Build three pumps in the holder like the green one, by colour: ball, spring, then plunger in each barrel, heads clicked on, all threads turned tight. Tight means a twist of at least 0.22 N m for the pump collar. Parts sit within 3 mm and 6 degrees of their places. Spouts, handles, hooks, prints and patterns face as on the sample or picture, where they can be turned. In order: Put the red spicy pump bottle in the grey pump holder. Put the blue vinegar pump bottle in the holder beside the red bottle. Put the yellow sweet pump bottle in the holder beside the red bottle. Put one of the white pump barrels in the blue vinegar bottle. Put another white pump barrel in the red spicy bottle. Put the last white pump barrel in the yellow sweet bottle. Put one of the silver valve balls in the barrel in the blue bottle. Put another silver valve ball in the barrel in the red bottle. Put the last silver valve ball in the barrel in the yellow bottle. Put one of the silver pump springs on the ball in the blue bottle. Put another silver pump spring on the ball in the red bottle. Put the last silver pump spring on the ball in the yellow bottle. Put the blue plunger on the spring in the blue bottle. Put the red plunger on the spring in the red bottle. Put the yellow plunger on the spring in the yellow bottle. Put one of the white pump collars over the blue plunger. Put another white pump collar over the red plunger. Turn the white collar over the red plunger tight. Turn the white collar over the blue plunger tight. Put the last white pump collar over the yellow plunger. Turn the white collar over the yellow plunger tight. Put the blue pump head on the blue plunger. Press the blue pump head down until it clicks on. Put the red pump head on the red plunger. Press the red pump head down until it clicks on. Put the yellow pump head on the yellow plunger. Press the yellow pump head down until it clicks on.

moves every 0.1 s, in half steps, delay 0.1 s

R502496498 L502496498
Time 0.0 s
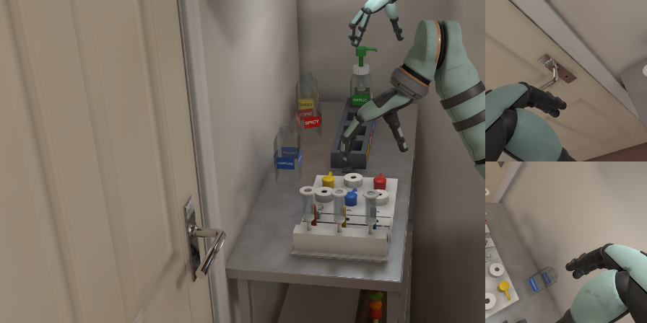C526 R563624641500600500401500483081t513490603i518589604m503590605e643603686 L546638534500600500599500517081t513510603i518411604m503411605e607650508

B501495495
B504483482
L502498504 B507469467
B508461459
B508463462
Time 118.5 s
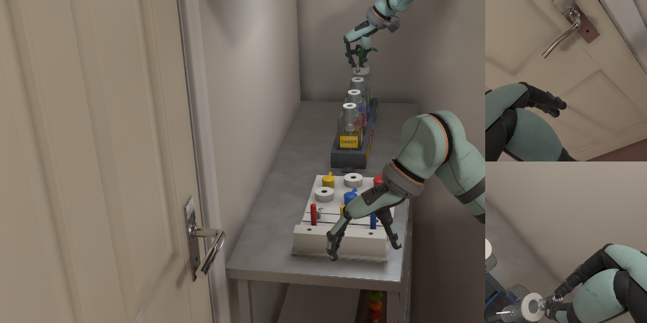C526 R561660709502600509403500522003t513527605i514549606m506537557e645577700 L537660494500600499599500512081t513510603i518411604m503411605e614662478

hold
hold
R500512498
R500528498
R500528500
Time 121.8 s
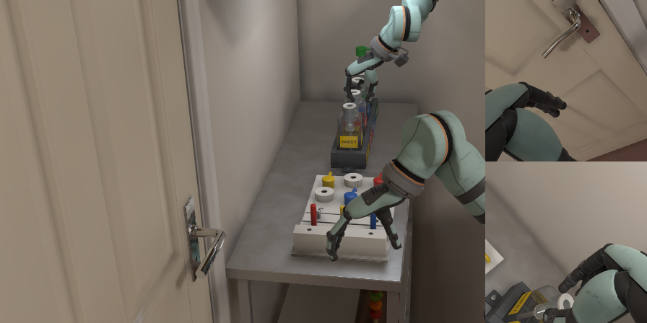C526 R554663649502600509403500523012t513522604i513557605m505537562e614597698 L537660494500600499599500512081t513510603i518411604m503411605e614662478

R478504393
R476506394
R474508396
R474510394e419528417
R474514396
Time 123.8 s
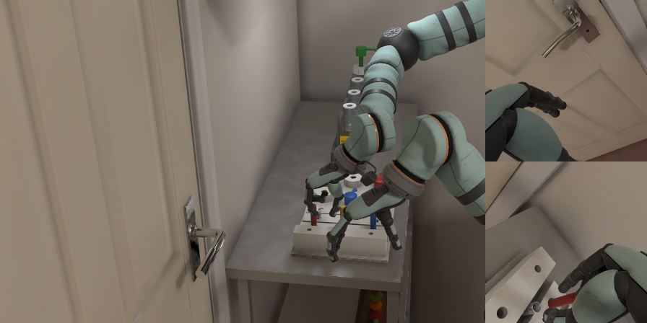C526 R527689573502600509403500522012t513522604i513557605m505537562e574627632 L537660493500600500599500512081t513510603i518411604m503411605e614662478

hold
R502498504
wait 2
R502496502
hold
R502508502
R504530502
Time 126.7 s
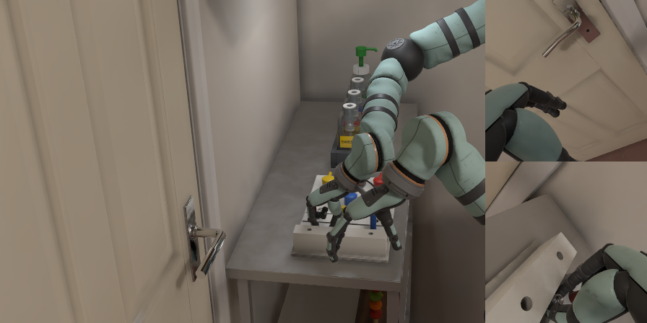C526 R527697573502600509403500523003t513527604i513549605m505537558e575631631 L537660493500600500599500512081t513510603i518411604m503411605e614662478

R504428508e489464519
R505414516e488456529
R510410535e490452543
R515412555e496452564
R520422573e504452574
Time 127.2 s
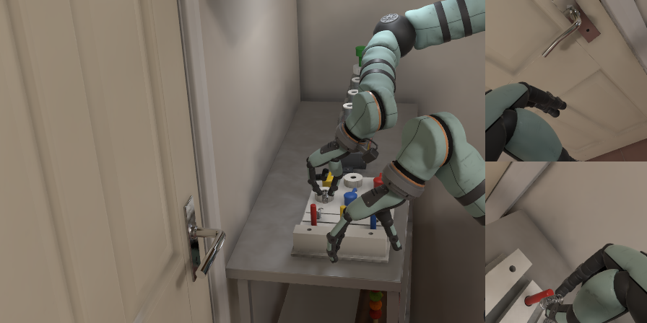C526 R529675580501600508403500522003t513527604i513549605m505537558e573618643 L537660493500600500599500512081t513510603i518411604m503411605e614662478

R523436585
R525448594
R525456598
R526466600
R526472602
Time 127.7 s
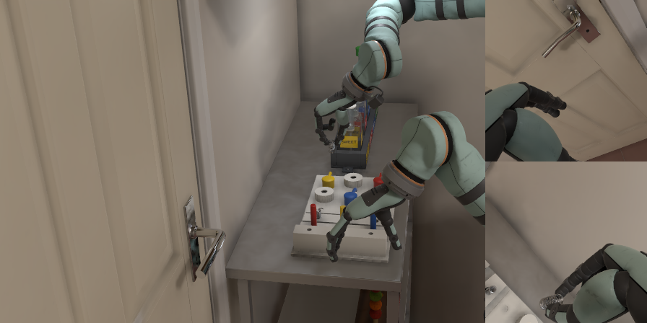C526 R535661605501600508403499522003t513527604i513549605m505537558e580608668 L537660493500600500599500512081t513510603i518411604m503411605e614662478

R526478604
R528484604
R528488606
R526488606
R526492604
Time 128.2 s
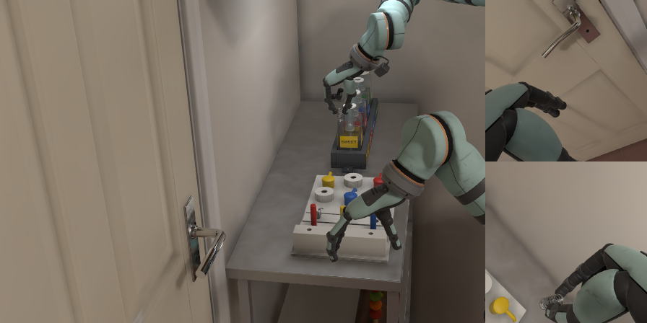C526 R542657634502600508403500522003t513527604i513549605m505537558e601601690 L537660494500600499599500512081t513510603i518411604m503411605e614662478

R528494602
R528496602
R526498602
R526500602
R526502602
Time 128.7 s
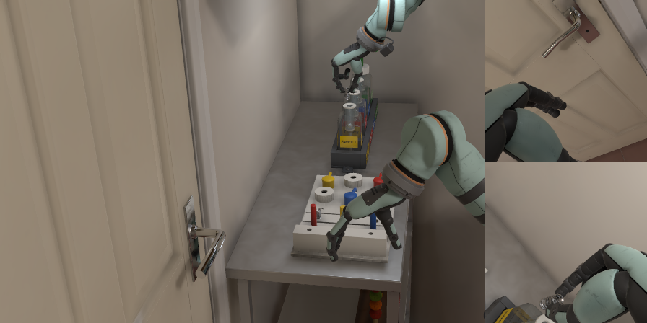C526 R550657666502600509403500522003t513527604i513549605m505537558e626590701 L537660494500600499599500512081t513510603i518411604m503411605e614662478

R526506602
R527506598
R522506577
R515506553
R508502529
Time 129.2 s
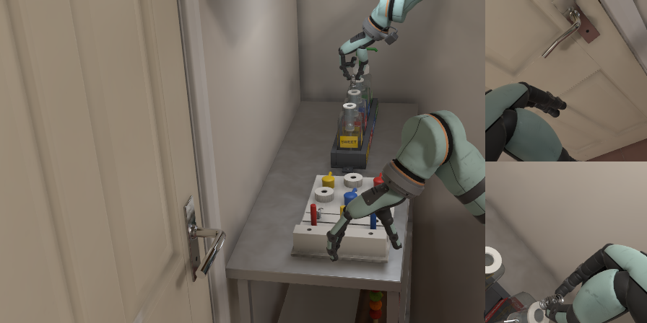C526 R555660687502600509403500522003t513527604i513549605m505537558e639582702 L537660494500600499599500512081t513510603i518411604m503411605e614662478

hold
hold
hold
hold
hold
R502498494
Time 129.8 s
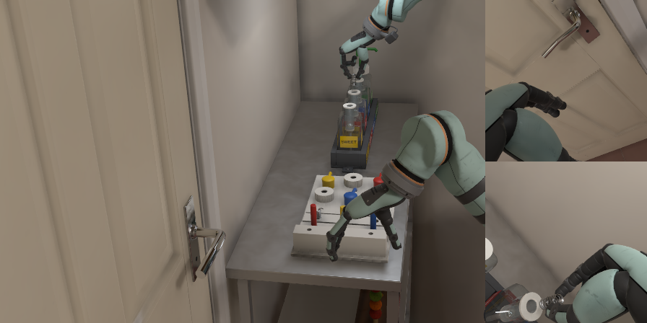C526 R556660688502600509403500523003t513527604i513549605m505537558e640581701 L537660494500600499599500512081t513510603i518411604m503411605e614662478

hold
R502496496
hold
hold
R502512498
R500526496
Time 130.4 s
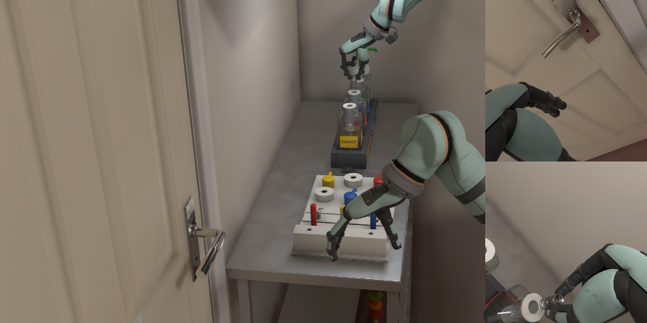C526 R556660687502600509403500522003t513527604i513549605m505537558e639582702 L537660494500600499599500512081t513510603i518411604m503411605e614662478

R500530496
R502524498t501503499i500498499
R502512500t500501500i500499500
Rt500499500i500501500
Rt500498500i500501500
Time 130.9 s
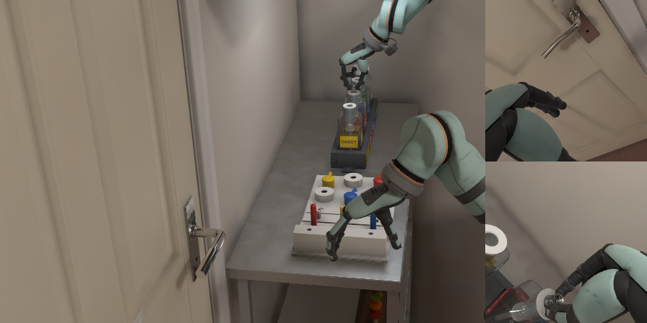C526 R555667687502600509403500522004t513527604i513549605m505537558e637585702 L537660494500600499599500512081t513510603i518411604m503411605e614662478

Rt500498500i500502500
R502496498t500497500i500503500
Ri500504500m500500501
Rt500499500i499504500m500500502
Rm500499503
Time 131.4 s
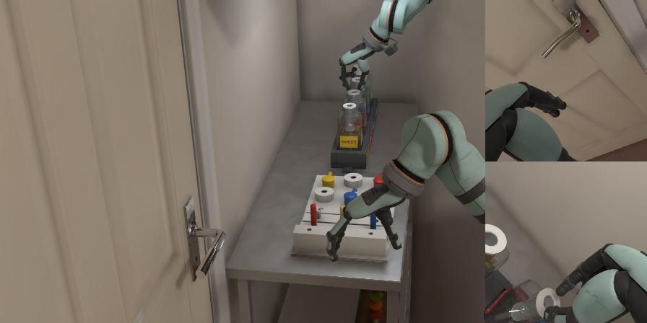C526 R555667687502600509403500523010t512523604i513554605m505537559e637585702 L537660494500600499599500512081t513510603i518411604m503411605e614662478

hold
Ri500501500m500500502
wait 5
R502496500
hold
hold
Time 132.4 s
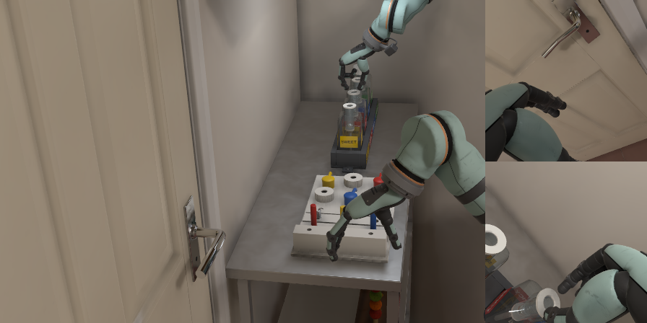C526 R555667687502600509403500522010t512523604i513555605m505537562e637585702 L537660494500600499599500512081t513510603i518411604m503411605e614662478

hold
R502474498
R502454498
R504466498
hold
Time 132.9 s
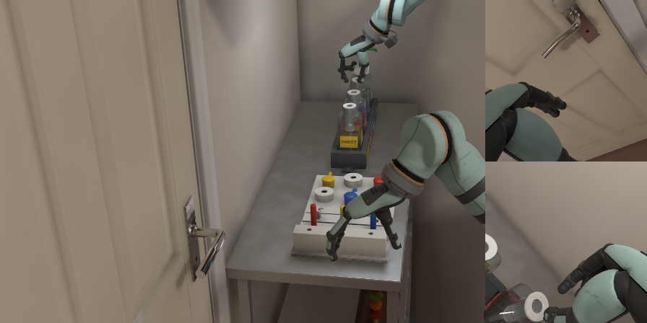C526 R555661687502600509403500523010t512523604i513555605m505537562e639582702 L537660494500600499599500512081t513510603i518411604m503411605e614662478

hold
R500498498
hold
hold
Rt500499500i500502500m500500501
Rt500492502i500510502m499501510
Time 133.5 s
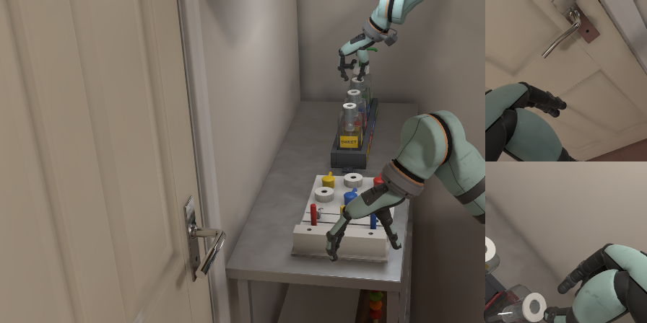C526 R555661687502600509403500522010t512523604i513556605m505537562e639582702 L537660494500600499599500512081t513510603i518411604m503411605e614662478

Rt500480502i501521502m499508527
R502496498t500472500i504527500m499532539
Rt500475497i507522497m500550531
Rm501539514
Rm501525502
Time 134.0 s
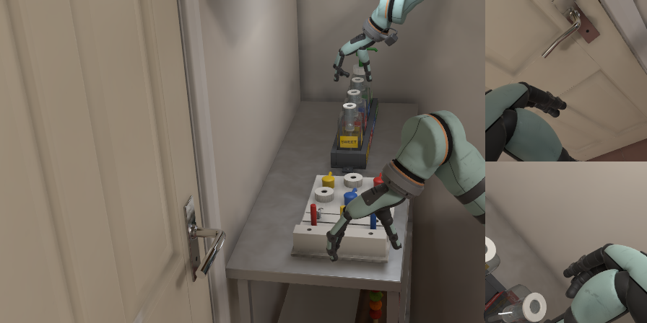C526 R555661687502600509403500522078t512493604i519587605m504580606e639582702 L537660494500600499599500512081t513510603i518411604m503411605e614662478

Rt500497499
hold
Rt500503501i500498501m501500500
R495500480t500511501i500491501m500493500
R489506453t500516501i500486501m500488500
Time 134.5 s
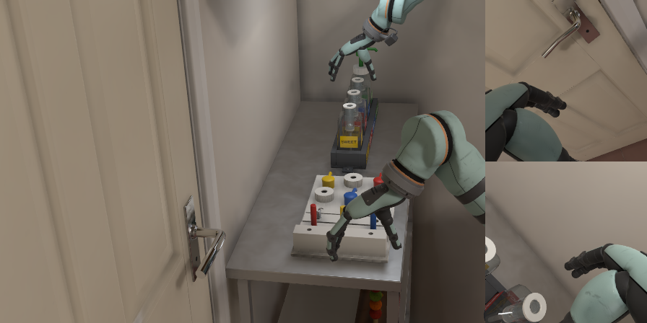C526 R555661687502600509403500523081t512492604i520587605m505589606e638583702 L537660494500600499599500512081t513510603i518411604m503411605e614662478

R480514431i500489500m500489500
R475520414498500502500t500511500i500490500m500489500
R473522406t500512500i500489500m500488500e434550494
R473522404498500500500t500513500i500489500m500488500e429550488
R473522404496500500500t500511500i500489500m500488500e427556480
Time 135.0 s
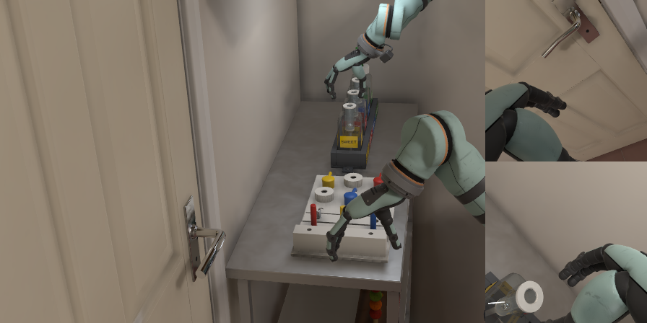C526 R547667663502600507403500523040t512515605i520566606m505568606e622596701 L537660494500600499599500512081t513510603i518411604m503411605e614662478

R473524404t500503500i500494500e423558472
R471524406498498502500t500503500i500495500m500494500
R473526406498498502500t501502499i500497499m500498499
R473524404496500502500t501500500m500499500
R473524406t500501500m500498500
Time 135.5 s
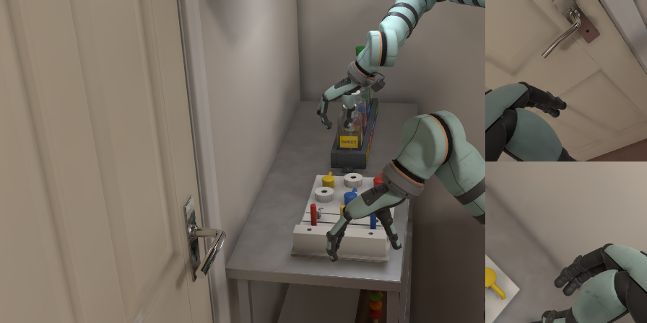C526 R539675636501600504403500522025t513520604i520557605m505559605e601612690 L537660494500600499599500512081t513510603i518411604m503411605e614662478

R473526406498500502500t500503500i500498500m500497500
R473526406496500502500t499500500i500501501m500499500
R473524406t499500500e448536429
R475526406496500502500t500499500i500501500e452532423
R475526408
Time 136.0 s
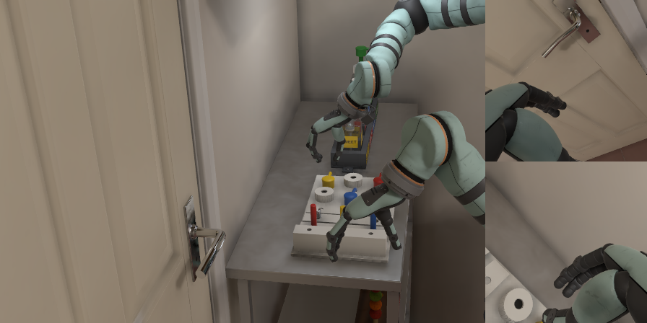C526 R531682613501600502403500523024t512521604i520558606m505557605e585623670 L537660493500600499599500512081t513510603i518411604m503411605e614662478

R473526410
R478522425498498502500
R485518445
R494510472498500502500
R500502492
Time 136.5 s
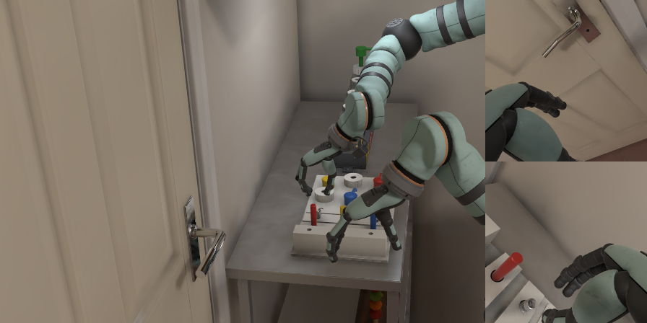C526 R525689592500600501402500522024t513521604i520557605m505558605e579630654 L537660493500600499599500512081t513510603i518411604m503411605e614662478

hold
R502498502
hold
R502512502
R504534502
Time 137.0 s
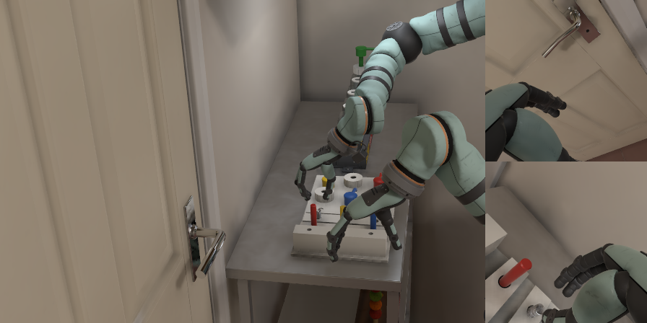C526 R525690592500600500403500522024t513521604i520557605m505558605e579631653 L537660493500600499599500512081t513510603i518411604m503411605e614662478

R506542502
R504536502
R502522500
R502506500
hold
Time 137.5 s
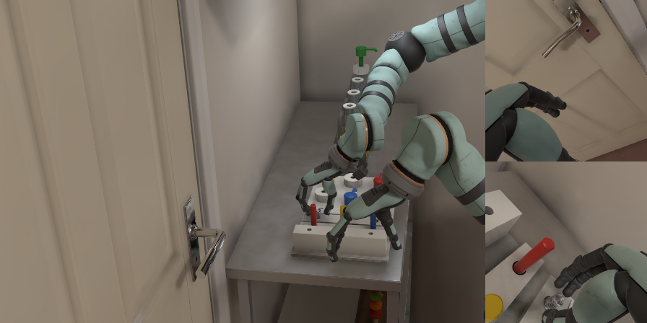C526 R525699592500600500402500522024t513521604i520557605m505558605e581635652 L537660493500600499599500512081t513510603i518411604m503411605e614662478

R502498502t500501500i500499500m500499500
Rt500505500i500495500m500495500
hold
Rt500505500i500495500m500495500
Rt500504500i500495500m500495500
Rt500504500i500495500m500495500
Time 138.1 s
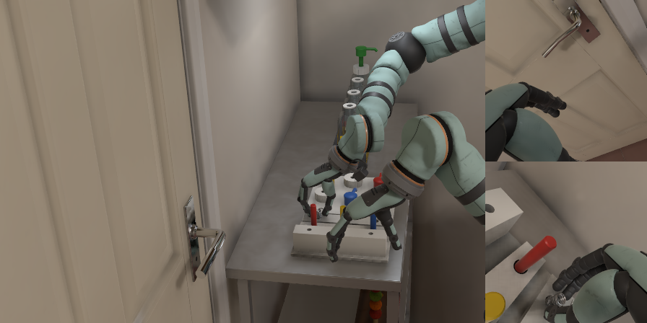C526 R525699592500600500402500522012t513527604i520551605m505551606e581635652 L537660493500600499599500512081t513510603i518411604m503411605e614662478

Rt500504500i500495500m500494500
Rt500505500i500495500m500494500
Rt500502499i500499499m500499499
Rt500505498i499498499m500499498
hold
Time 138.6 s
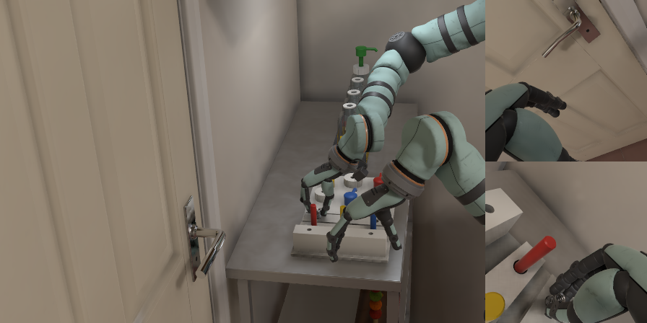C526 R525699592500600500402500522007t513528605i520548605m505548605e581635652 L537660493500600499599500512081t513510603i518411604m503411605e614662478

hold
hold
hold
hold
R502496502
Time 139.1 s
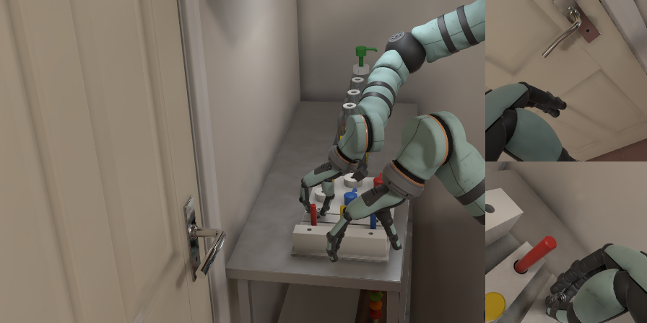C526 R525699592500600500402500522007t513529604i520548606m505548605e581635652 L537660493500600499599500512081t513510603i518411604m503411605e614662478

hold
hold
R504476504e494484506
R505454512
R514446537
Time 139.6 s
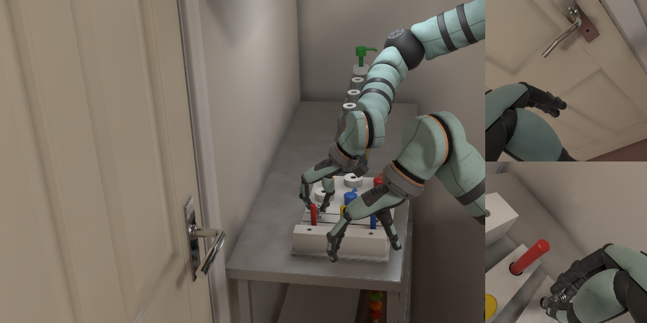C526 R526695593500600500402500522007t513529604i520548606m505548605e580632654 L537660493500600500599500512081t513510603i518411604m503411605e614662478

R525444561
R530444578
R531448586
R531450588e538452578
R531452588e544446575
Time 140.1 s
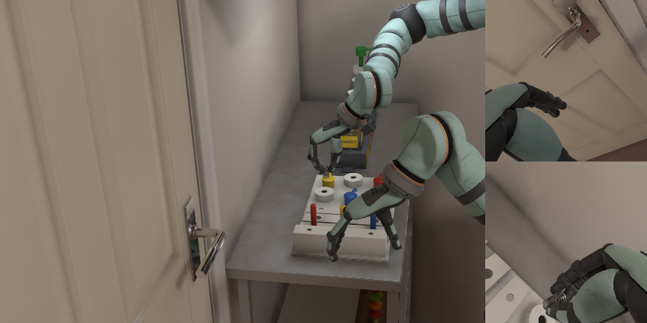C526 R533680614499600500402499522007t513529604i520548606m505548605e588621675 L537660494500600499599500512081t513510603i518411604m503411605e614662478

R531454588
R531454590
R533456592
R533456590
R533458590
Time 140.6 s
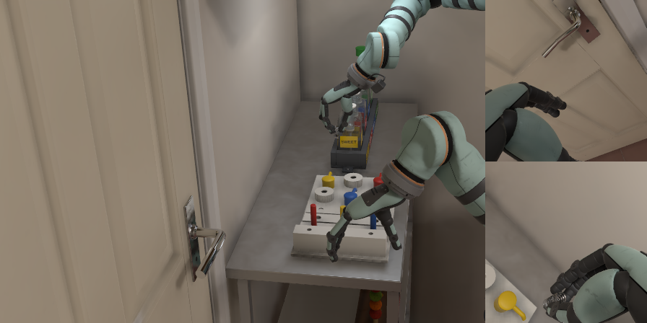C526 R542669639500600500402500522007t513529604i520548606m505548605e606606694 L537660493500600499599500512081t513510603i518411604m503411605e614662478

R533458590
R533462588
R531466586
R526480570
R517492549
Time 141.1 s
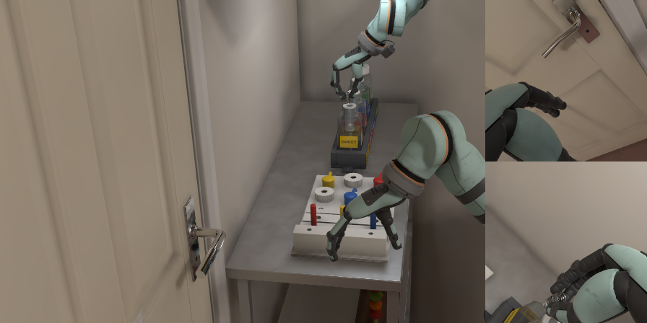C526 R550660663500600500402500522007t513529604i520548606m505548605e627591702 L537660494500600499599500512081t513510603i518411604m503411605e614662478

R509498525
hold
hold
R502496498
R502498498
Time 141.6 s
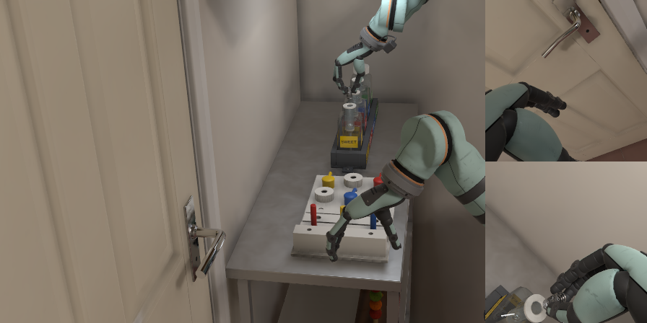C526 R551660666500600500402500522007t513529604i520548606m505548605e630589702 L537660494500600499599500512081t513510603i518411604m503411605e614662478

R502512498
R502526500
R500528500
R502524500t501503499m500499500
R502512498t500501500i500499500
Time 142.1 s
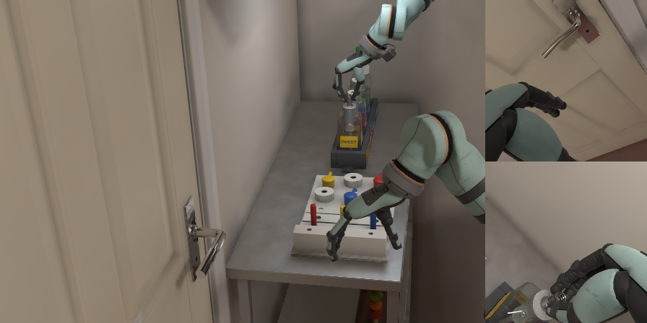C526 R550667666500600500402500522007t513529604i520548606m505548605e628592702 L537660494500600499599500512081t513510603i518411604m503411605e614662478

Rt500499500i500501500m500501500
Rt500499500i500501500
Rt500498500i500502500m500502500
Rt500497500i500503500m500503500
Rt500495500i500507500m500506500
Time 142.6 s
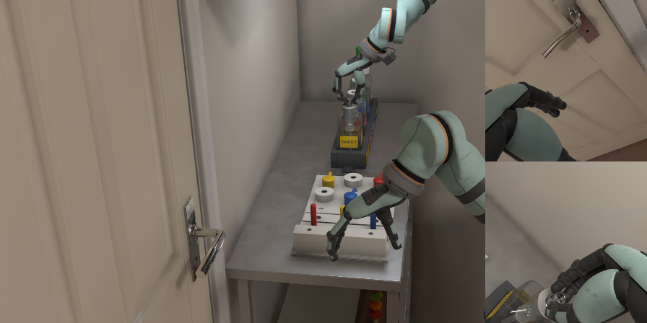C526 R550667666500600500403500522013t513526604i520551606m505551605e628593702 L537660494500600499599500512081t513510603i518411604m503411605e614662478

Rt500497500i500505500
hold
hold
Rm500501500
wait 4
R502498498
